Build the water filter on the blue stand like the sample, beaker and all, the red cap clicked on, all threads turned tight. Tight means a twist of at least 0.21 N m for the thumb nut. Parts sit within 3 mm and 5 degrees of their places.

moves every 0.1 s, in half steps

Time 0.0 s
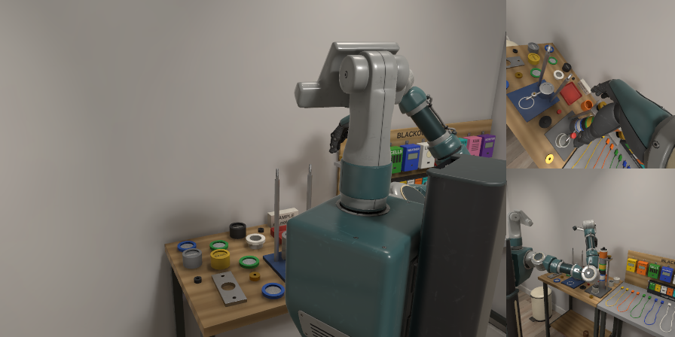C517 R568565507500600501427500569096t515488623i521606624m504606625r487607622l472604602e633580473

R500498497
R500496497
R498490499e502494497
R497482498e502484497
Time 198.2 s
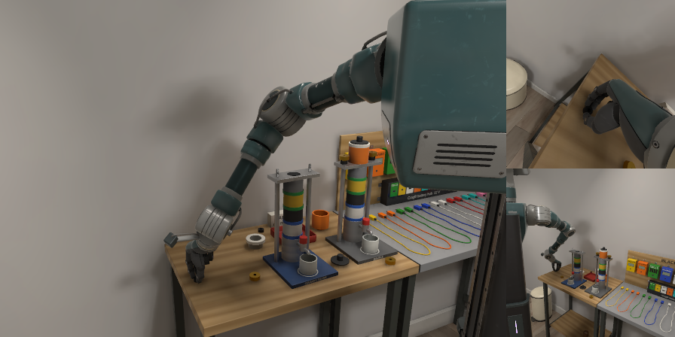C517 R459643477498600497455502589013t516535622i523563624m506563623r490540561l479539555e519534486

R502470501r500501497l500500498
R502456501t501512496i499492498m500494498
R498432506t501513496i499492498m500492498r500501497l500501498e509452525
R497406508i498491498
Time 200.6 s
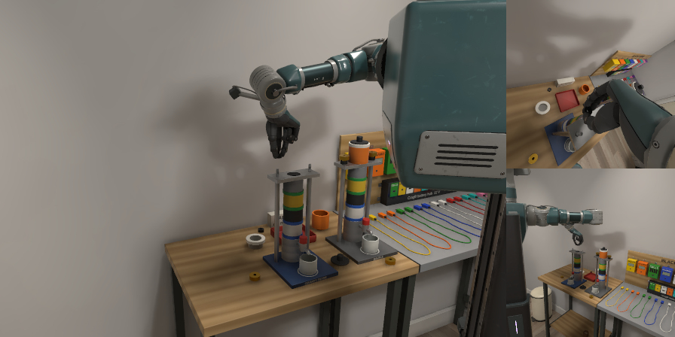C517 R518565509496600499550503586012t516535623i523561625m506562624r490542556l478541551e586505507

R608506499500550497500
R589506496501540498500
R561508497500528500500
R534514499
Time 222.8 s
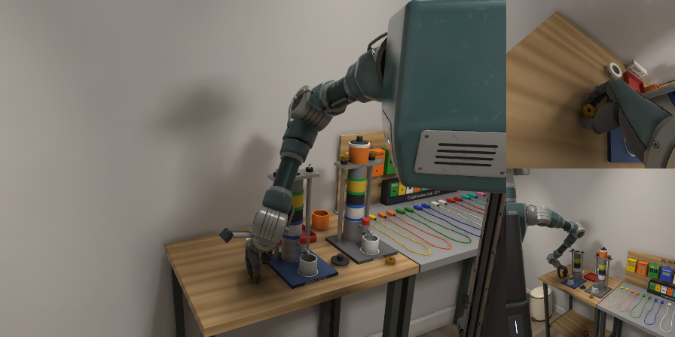C517 R498643479498600498481502598026t515527625i524567626m506568625r490540566l479539560e538534497

Rt500500499i500499500m500495500
Rm500497499
Rt501513497i499493498m500496498r500500499l500501499
Rt502524493i498488496m500492496r500500497l501500497
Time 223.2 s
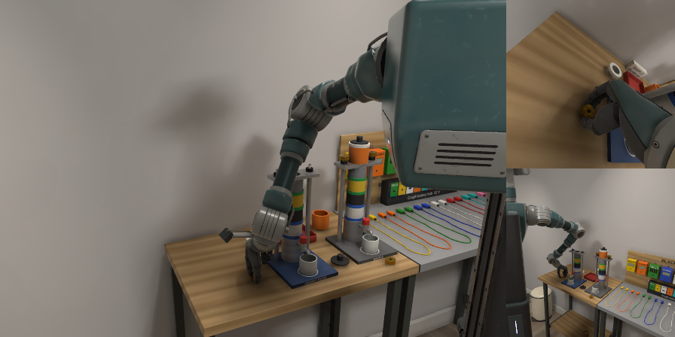C517 R498643479498600498481502598024t515526624i524565626m506565625r490540566l479539560e538534497

hold
R501492498m500491497r500500497l501501497
R501482498r500500497l501500497
R500466497r500500497
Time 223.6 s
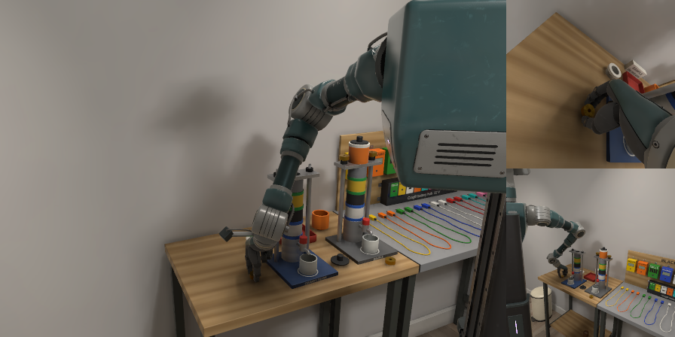C517 R498642479498600498481502598021t515529624i524564625m507565625r490540562l479540556e538533498

R499448494r500500497l500500498
R502422494
R502396491t502522493i498488496m499490496r500501497l500500498
R504378488t502524492i498487496m499489495l500501498e538434530
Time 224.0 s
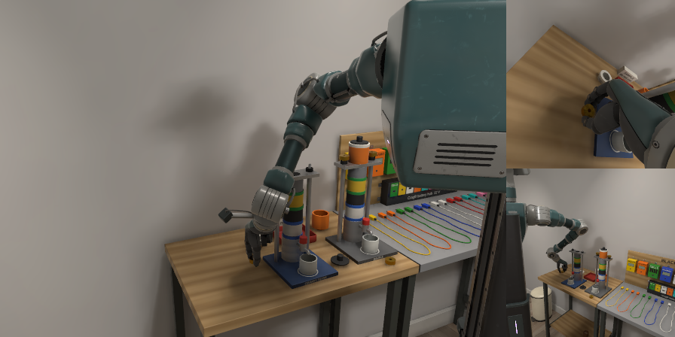C517 R498627478498600498480502598021t515529624i524564625m506565625r491540559l479540554e543525502

R504372488t503527490i498485495m499488494
R504378488t503528489m500487494r499501498l500501499
R502390491500500500500m500488495l500501499
R501396498500494500500r499501499
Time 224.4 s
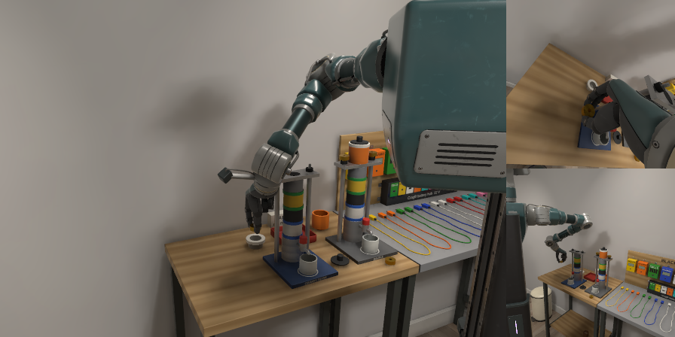C517 R499603476498600498480501598020t515529624i524564625m506565625r490541557l478541552e551514506

R504400511500486500500
R507400526500474500500m499487495r500502499l500501499
R509400543500462500500
R514404557500452500500
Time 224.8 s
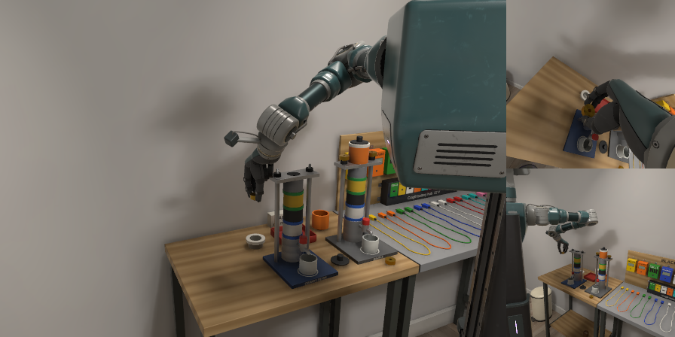C517 R500582482498600498464501593020t515530624i524564625m506565625r490543556l478542551e570506509

R525414568500446500500
R534434570500444500500
R540452565500448500500e653516448
R547468557500452500500
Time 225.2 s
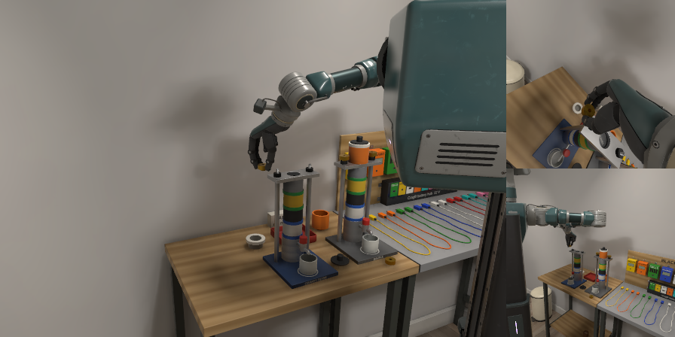C517 R506568496498600498433500574020t515530624i524564625m506565625r490543556l478542551e602507502

R552476554502456501500
R566482552502456501500
R584488548500456500500e598492427
R590490541500462500500e584488429
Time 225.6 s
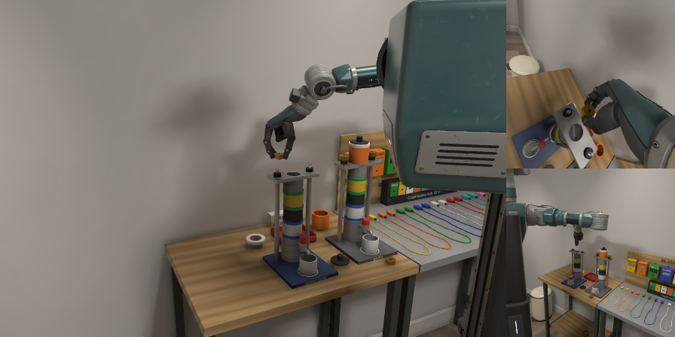C517 R519564507498600499414499550020t515530624i524564625m506565625r490543556l478542551e623507489

R583494527502470501500e565490437
R565498511503480500500e547490450
R548504497e534484463
R536506490e519434476
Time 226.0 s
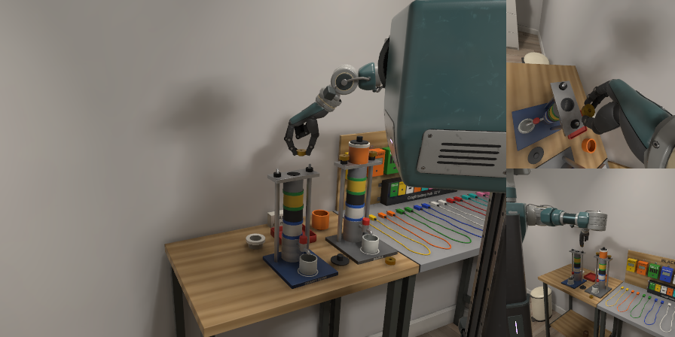C517 R533563511497600500407498537020t515530624i524564625m506565625r490543556l478542551e634504478

R527510488e504414488
R520514488e497432495
R509512492e496468499
hold
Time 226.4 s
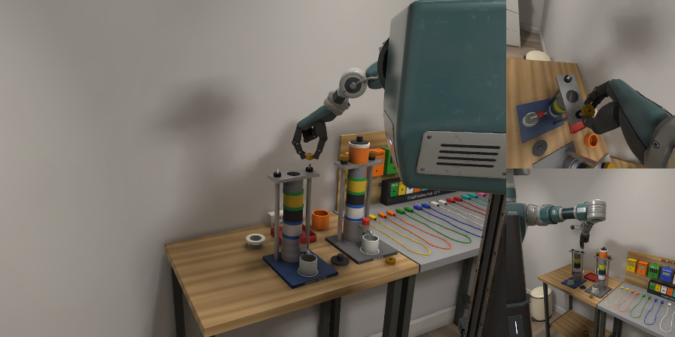C517 R538566509498600500407498537020t515530624i524564625m506565625r490543556l478542551e635491476

hold
R500500497500498500500
hold
hold
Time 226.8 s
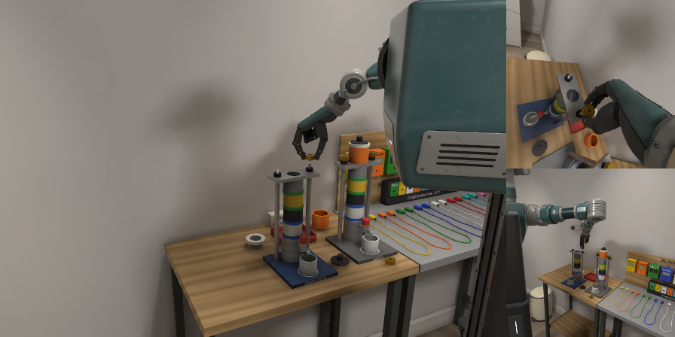C517 R538566509498600500407498536020t515530624i524564625m506565625r490543556l478542551e635491476

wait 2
R497500498
R494502498
R494502498
hold
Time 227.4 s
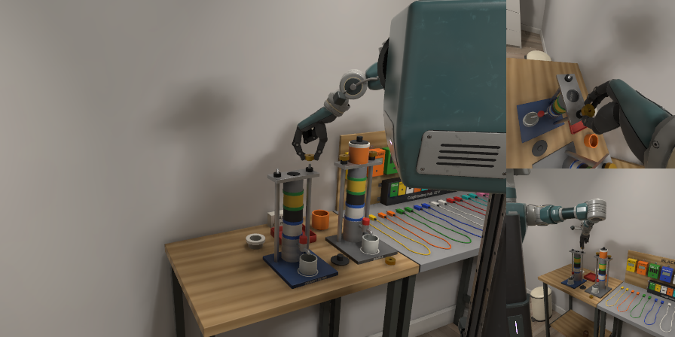C517 R537566509498600500407498536020t515530624i524564625m506565625r490543556l478542551e635491476

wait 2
R500500497
R501502496499500502500e496490502
R501504496e496488502
R500506497t502527490i497484495
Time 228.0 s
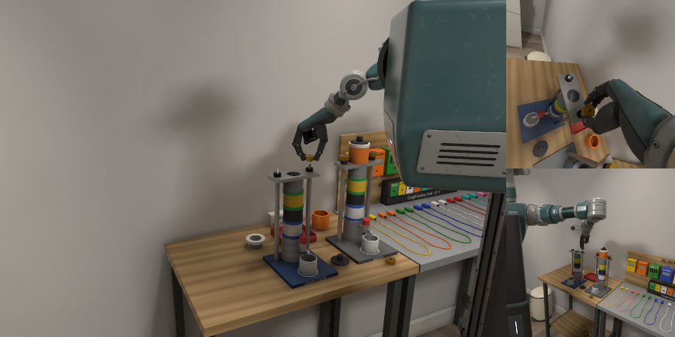C517 R538567509497600500407497536020t515530624i524564625m506565625r490543556l478542551e634490476

R498510499
R498514499
R498518496
R498518496
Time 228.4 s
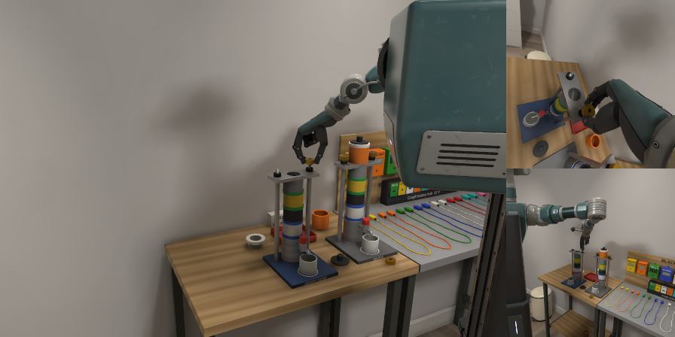C517 R538570509497600499407497536020t514530624i524564626m505565625r490543556l478542551e634490477

hold
hold
hold
R498504496498526499500e508532496
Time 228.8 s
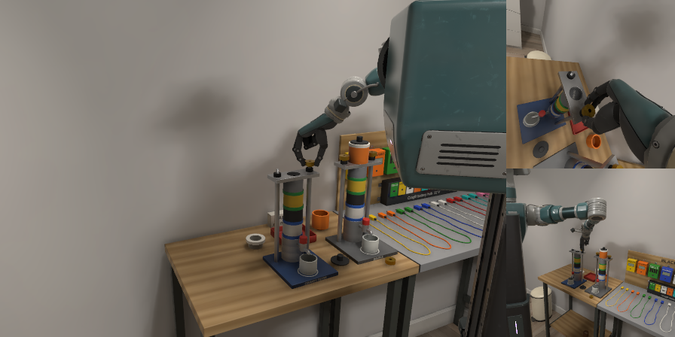C517 R538571509497600500407497536020t514529624i524564626m505565625r490543556l478542551e633490478

R498504496498552499500e515560491
R498504496501574498500
R498504496501586498500
R498504496501598498500t505527490e475576529
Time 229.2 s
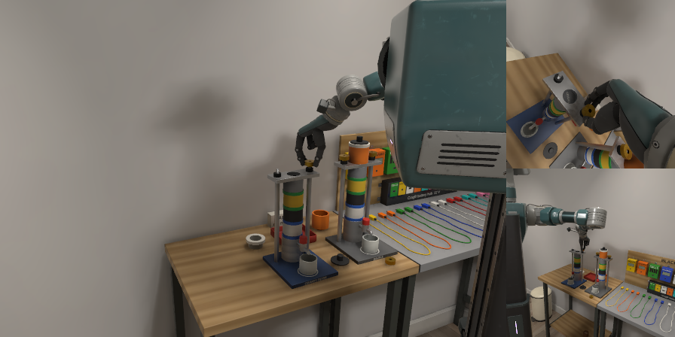C517 R537571509497600499431498573020t513530624i524563626m505566625r490543556l478542551e635502477

R497504498498610499500
R497504498498622499500e414548583
R497504498501626498500
R497504498501628498500
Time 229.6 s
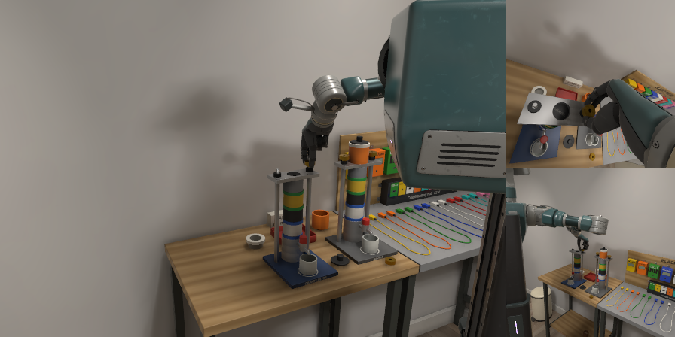C517 R537571509495600500504501600020t513529624i524563626m505566625r490543556l478542551e621512491

R498502499500628497500e370466584
R498502499500628497500t506527490
R497504498500628497500
R497502498498628499500
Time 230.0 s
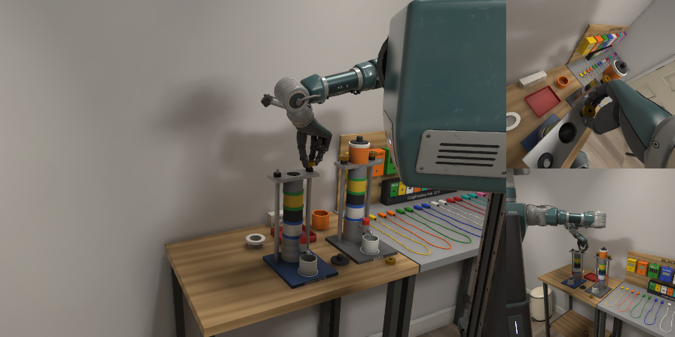C517 R537572509496600501579502561020t513529624i524563626m505566625r490543556l478542551e598507504

R498502499498626499500
R498502499500626500500
R498502499500628500500
R498502499500628500500
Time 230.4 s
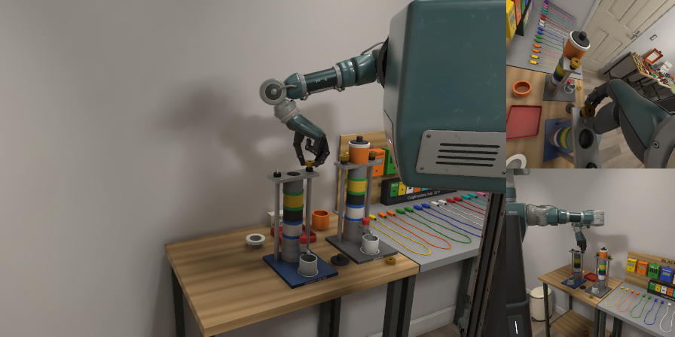C517 R538572510498600502598503478020t514529624i524563626m505566625r490543556l478542551e590506506

R498502499499628502500
R498502499500628503500e540512485
R498502499502628501500
R497502498502626501500e567524474
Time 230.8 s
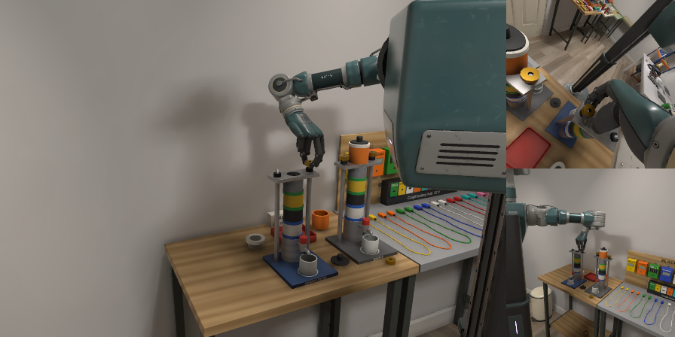C517 R538572510499600502545502411020t515529624i524564626m505565625r490543556l478542551e597507504

R498502499502626501500
R497502498500628503500
R500502497500628503500i497483494e596526443
R498502496500628503500
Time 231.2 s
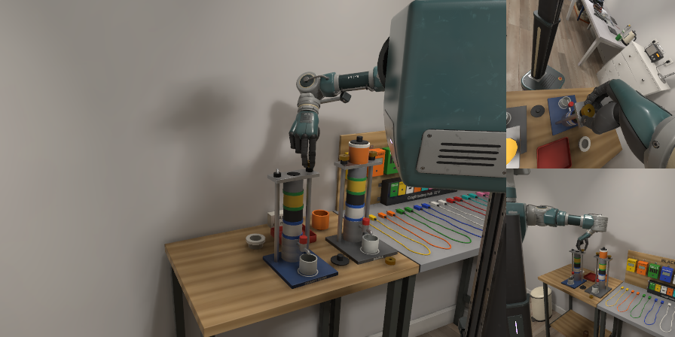C517 R538572510500600501461500408020t516529624i524564626m505565625r490543556l478542551e614512496

R498504496502628501500e594522426
R498504496500626500500
R498504496500614500500e572496432
R498504496502598501500
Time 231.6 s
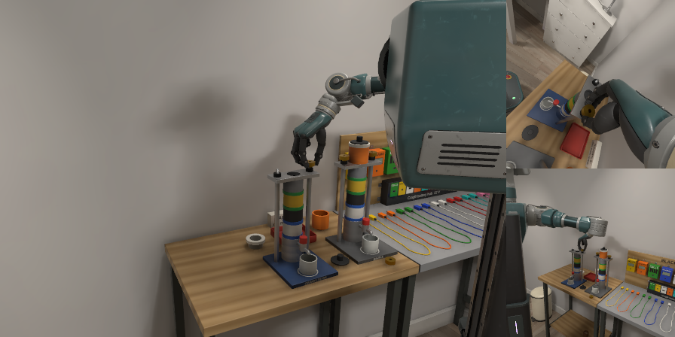C517 R538571509499600500405499468020t515529624i523563626m505564625r490543556l478542551e630513482

R497504498502562501500
hold
hold
hold
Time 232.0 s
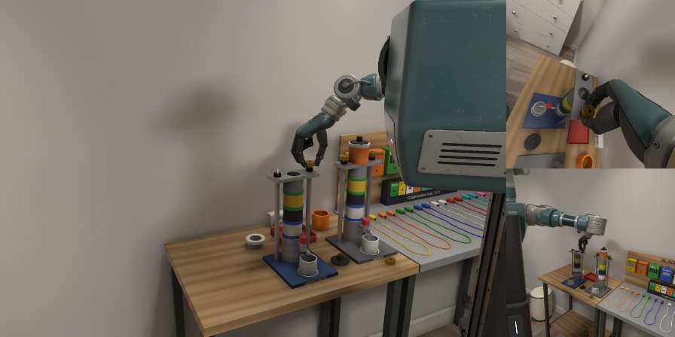C517 R538571509498600500400498494020t515529624i523563626m505564625r490543556l478542551e634510478

Rt501516496i499491497m500494498
Rt500502500i500499500m500499500
R497504498500498500500t500499500i500501500m500501500
R500504497500492500500t500499500i500502500m500502500e496514502
R500502497500466500500t500499500i500502500m500502500e482520516
R497498498500434500500t500498500i500503500m500503500
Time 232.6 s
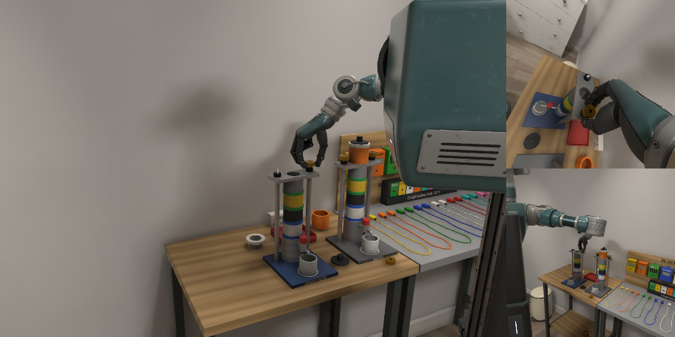C517 R538572509498600500401498485025t515526625i523566626m505567625r490543556l478542551e633512478

R494498498501404498500t500496500i500506500m500505500r500499502l500499501e441516558
R494496498501388498500t500497499i500505499m501504500r500498506l501498505
R494496498500380500500i500503499m501502500r500498504l500498504e415496573
R495496496498378499500t500500499r500497504l501498506
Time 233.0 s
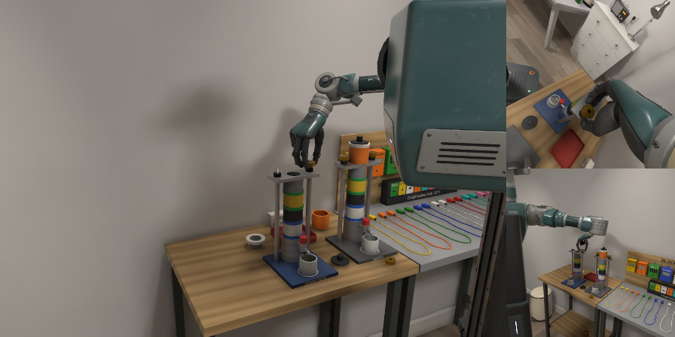C517 R537572509499600501436500423033t515523624i523571625m506571625r490541560l478540554e621513491

R498496496498378499500t500501500r500498504e408482562
R501496496498378499500l501499504
R501498498500378500500i500500501
R502500497501378498500r500500502
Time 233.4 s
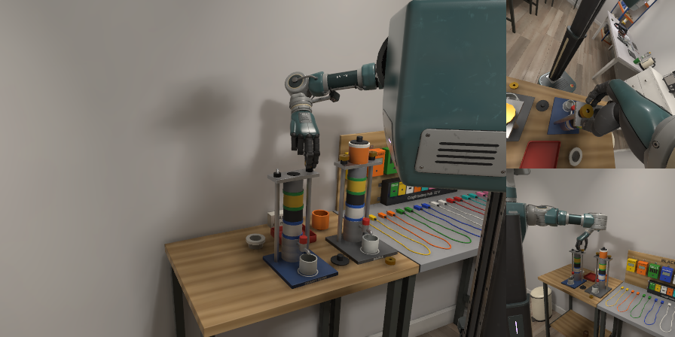C517 R537571509498600501515501401033t515523624i523571625m506571625r490539564l479539559e603509502

R501500498501378498500
R502500497498380499500r500501501
R502500497498380499500r500501501
R502498497500378500500
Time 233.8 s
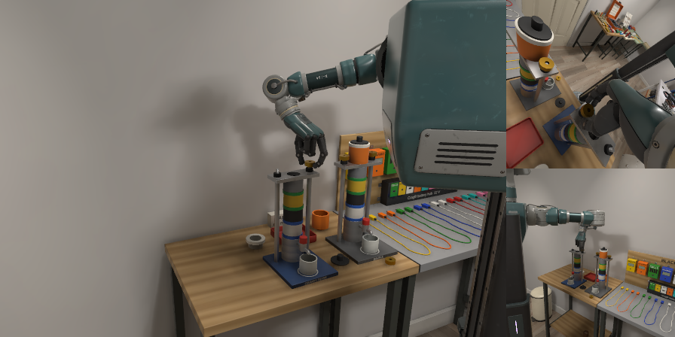C517 R537572509497600501584502445032t515523624i523571626m506571625r490540565l479539559e592506506

R501498498500378500500
R501498498500380500500e505506497
R501498498500380500500
R501500498500380500500e544510483
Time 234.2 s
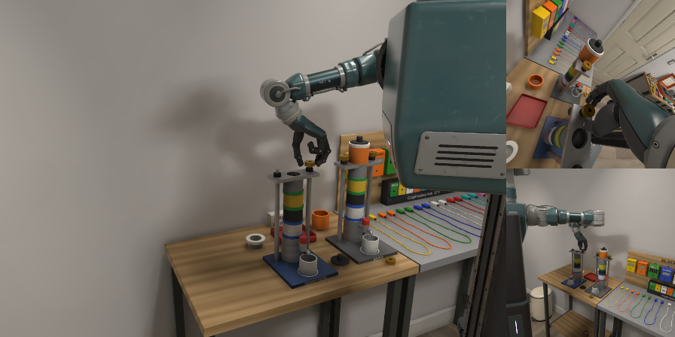C517 R537572509497600500596503527032t515523624i523571626m506571625r490540566l479539559e593506505

R502500497500380500500
R501500496500380500500e579506468
R500498497500378500500
R498500496500378500500e613496441
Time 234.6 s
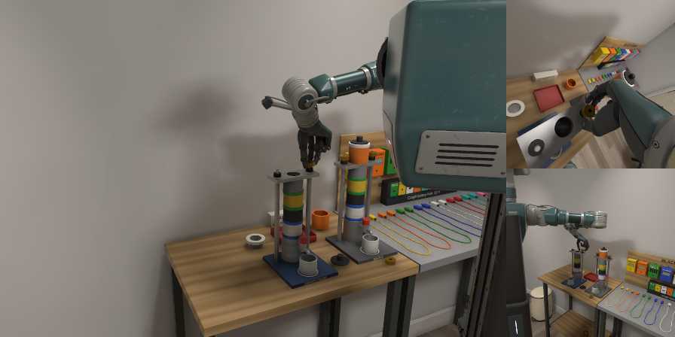C517 R537572509497600499544502590032t515523624i523571626m506571625r490540566l479539559e607507500

R500500497499378502500
R500500497499380502500e615480415
R500498497499382502500e597466416
R500500497499384502500e575458427
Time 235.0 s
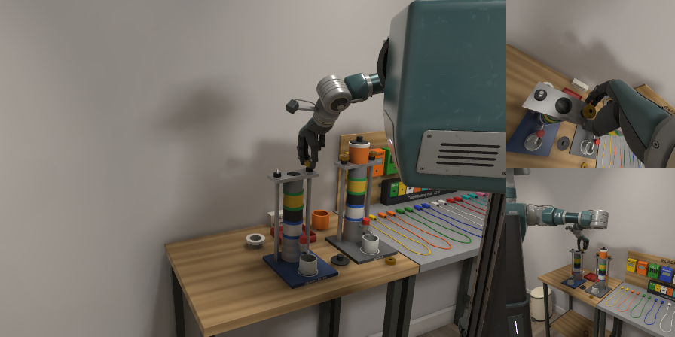C517 R537571508499600498462501593032t515523624i523571626m506571625r490540566l479539559e628503485

R500500497498394503500
R500500500498410503500
R496496502499444504500
hold
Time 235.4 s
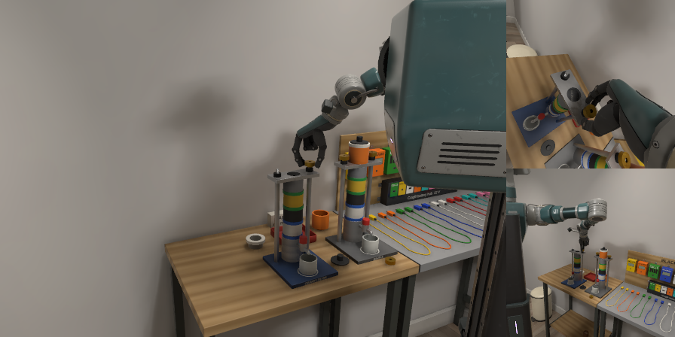C517 R537571508499600499416500554032t515524624i523571626m506571625r490540566l479539559e632490479

R497498500
R498500499500500500500
hold
hold
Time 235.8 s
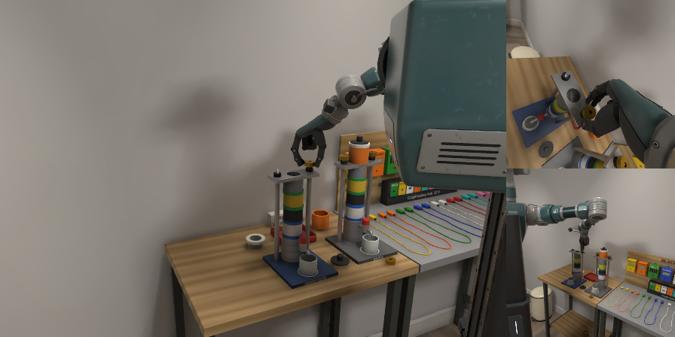C517 R537571509499600499415500552032t515524624i523571626m506571625r490540566l479539559e632490479

R500498500t500504500i500494499m500496500
R502498501502500501500
R502498501t500504500i500494500m500496500
R502498501500506503500t499499500m500496500
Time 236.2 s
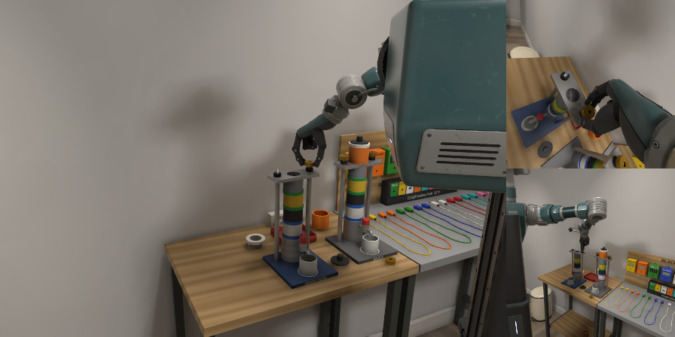C517 R537571509498600499415499552026t516526624i523565625m506567625r490540566l479539559e632489479

R500500500500532500500t500507498i500499499m500498499e511540496
R500502497500564500500t500516496i499495498m500495498r500500497l500501498
R500502497500592500500t501514496i499496498l501500497e490578520
R498500499501608498500t502515496i499494498m500494497r500500497l501501497
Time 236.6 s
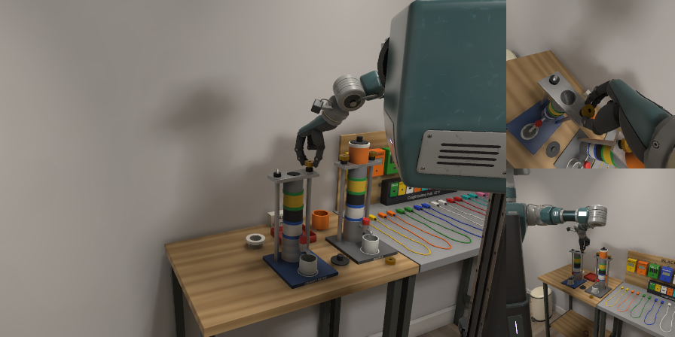C517 R538571509497600499440499580022t515529624i523565625m506566625r490540564l479539558e633500479

R497500500501618498500t502516496i499492498m499492497r500500497l501501497e430550572
R499500502501620498500t502519494i499490497m499490496r500500497
R500498500501620498500t503522492i499489497m499489496r500500497l500500498e394520582
R500500500500618497500t503526490i498489496r500500497l500500498
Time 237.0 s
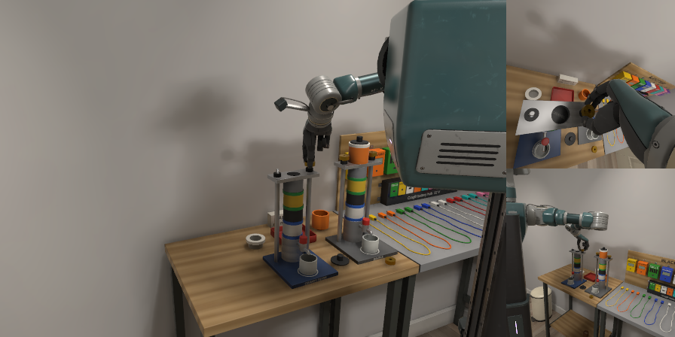C517 R537572509496600499517501599021t516528624i524563624m506565624r490540560l479540554e616507494

R501500498500618497500t503527490i498489496m500488495l500500498
R501498498500618497500r500501498l500501498
R501498498498620499500r500501498l500501498
R502498497498620499500
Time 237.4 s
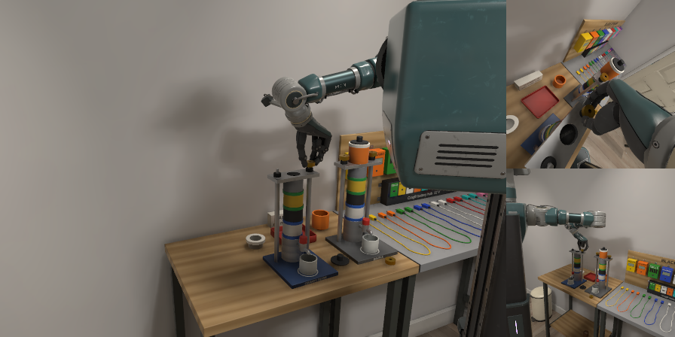C517 R537572509496600501583503555020t515529624i523563624m506565624r490541558l479541552e597507504

R502498497498620499500
R501498496498618499500t504525491i499490497m499489496r499501499l500501499
R501498496499620502500t505524492i499491497
R501498496499620502500
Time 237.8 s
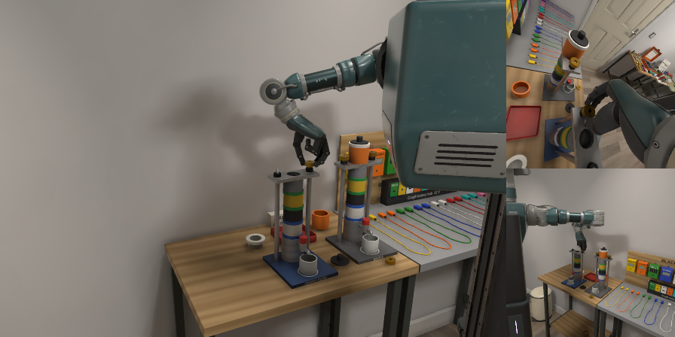C517 R538572510497600502597503477020t515529624i524564625m506565625r490542556l478542551e591506506

R501498496499620502500t504521493m500489496r500502499
R499498494499620502500t503520493m500490496
R499498494499620504500
R499498494500618503500
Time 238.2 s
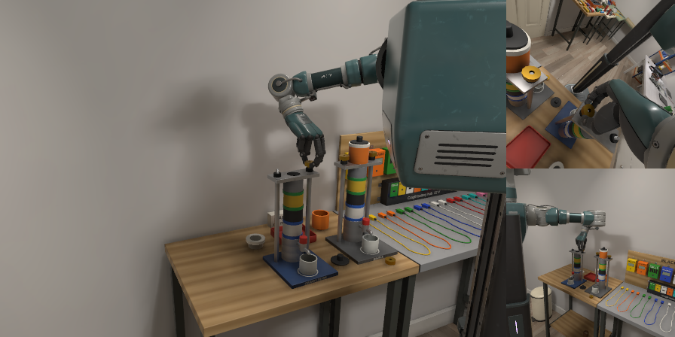C517 R538572510498600502548503412020t517529624i524564625m506565624r490543555l478542550e597506504

R499498494499618502500e573538466
R498498496499618502500e579556458
R497500495500620503500t501525491i498486496m500487495
R497500495502620501500e588534440
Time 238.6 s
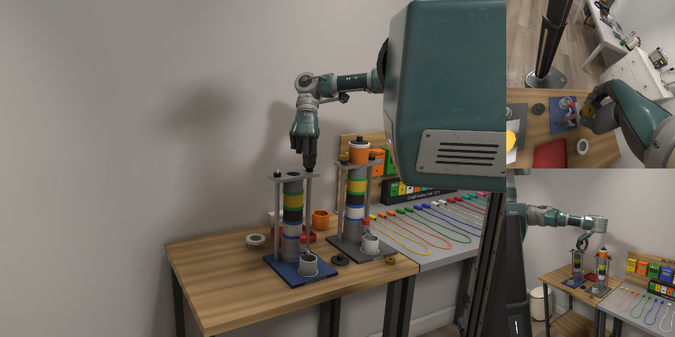C517 R538572510498600501469501405020t518529624i524564625m506564624r490543555l478542550e613513496

R497498495500618500500
R497500498500616500500t501525491i498488496e579518432
R496500499500604500500t501524492i498490497m500490496
R496500499502586501500t501521494i498492498m500491497e550500450
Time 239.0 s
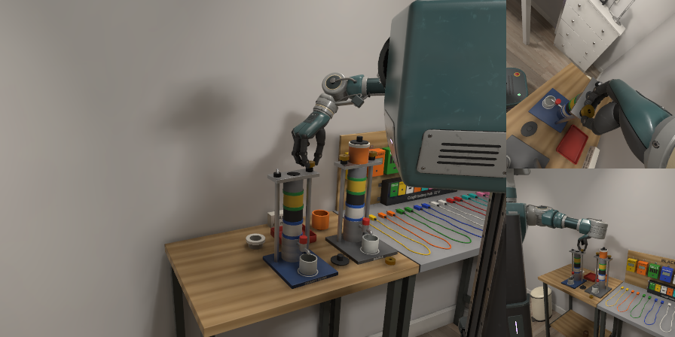C517 R538571510499600500411499455020t517528624i524562625m506564624r490543555l478542550e628517483

R496500499502552501500t501520494i498493498m500492497
Rt501518495m499493497
R496500499t501517495i499494498m499493497
Rt501516496i499495499m499494498
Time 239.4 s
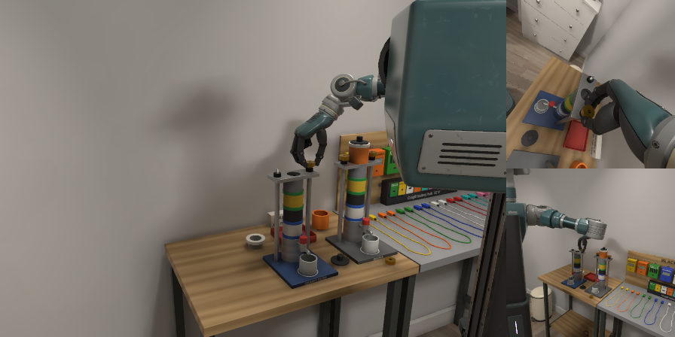C517 R538571509498600500403498477021t516527624i523563625m506564624r490543555l478542550e632516479

hold
Rt501508498i500497499m500497499
Rt500500499i500500499m501500500
R496500499501496498500t500499500i500501500m500501500
Rt500499500i500502500m500502500
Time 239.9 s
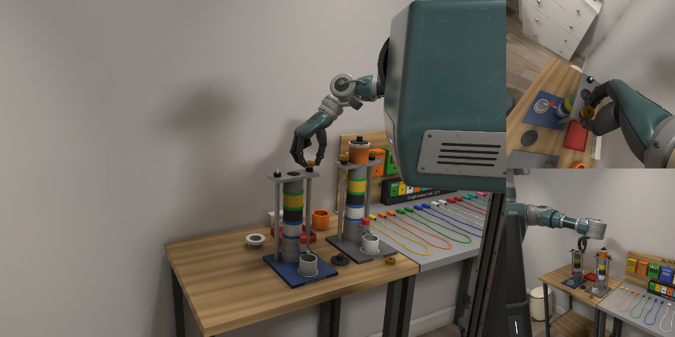C517 R537571509498600501403498476025t516524624i524564625m506565625r490543555l478542550e632516479

R497500498500480500500t500499500i500503500m500503500
R498500499500450500500t500499500i500503500m500503500e472508529
R498500499500418500500t499498500i500503500m500503500
R498500499501396498500t499498500e428498566
